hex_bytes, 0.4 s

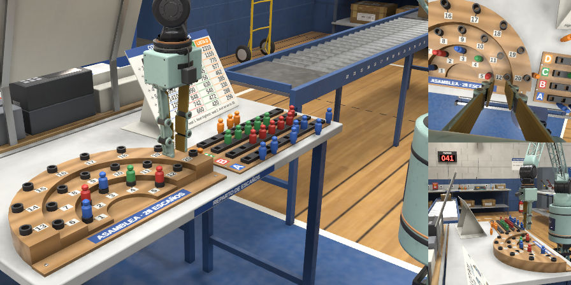R -97 527 1243, -1 100 0, 64 1 77, 34. Base. Camera 1487, 0 39 92, 100 0 0

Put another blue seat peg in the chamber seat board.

6B7C87832800800800CF0800800800
